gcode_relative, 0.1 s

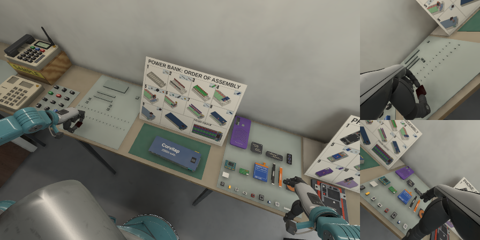R 400 -430 1007, 0 0 -100, 100 0 0, 96, tips 15 -12 123, 21 106 124, 4 106 125. L 437 438 895, 0 0 -100, -100 1 0, 13, tips 17 -27 106, 17 -66 108, 6 -44 65. Base. Camera 202 -95 1620, 50 13 -86, 33 -94 5

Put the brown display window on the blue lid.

T2 G91 G1 X1.7 Y-24.1 Z4.5 A0.0 B0.0 C0.0 S9.6
